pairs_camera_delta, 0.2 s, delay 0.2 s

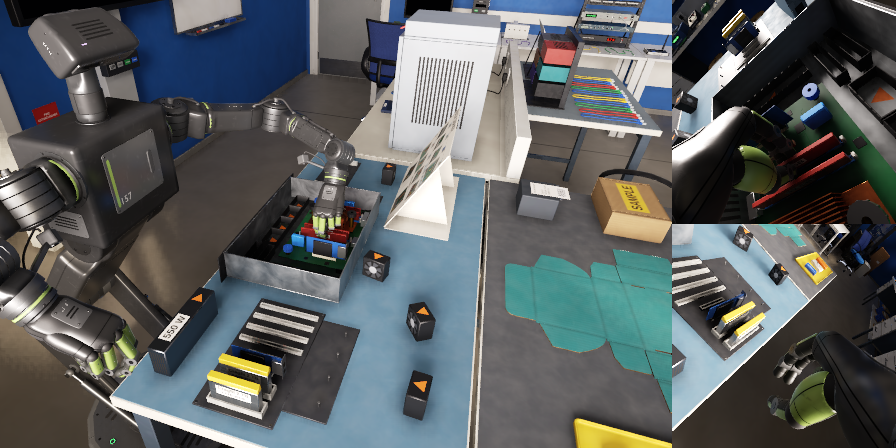R -339 212 660, -2 83 55, 100 4 -3, 21, tips 15 28 124, 23 65 125, 6 64 125, -10 40 66, -22 39 59. L -34 22 1217, 0 82 58, 29 -55 78, 1, tips 14 -39 124, 23 -54 125, 7 -55 125, -10 -43 56, -22 -42 51. Base. Camera 745, 3 -83 -56

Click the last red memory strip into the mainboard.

R: position x=+0 y=+0 z=+0 grip=+1 thumb thumb_x=+0 thumb_y=+0 thumb_z=+0 index index_x=+0 index_y=+1 index_z=+0 middle middle_x=+0 middle_y=+1 middle_z=+0 ring ring_x=+0 ring_y=+0 ring_z=+0 little little_x=+0 little_y=+0 little_z=+0 | L: position x=+1 y=+1 z=+2 rotation rx=-1.1 ry=-0.8 rz=+1.1 grip=-1 thumb thumb_x=+2 thumb_y=-17 thumb_z=-6 index index_x=-2 index_y=+8 index_z=-3 middle middle_x=-1 middle_y=+9 middle_z=-4 ring ring_x=+0 ring_y=+0 ring_z=+0 little little_x=+0 little_y=+0 little_z=+0 | base forward=+0 left=+0 turn_left=+0.0
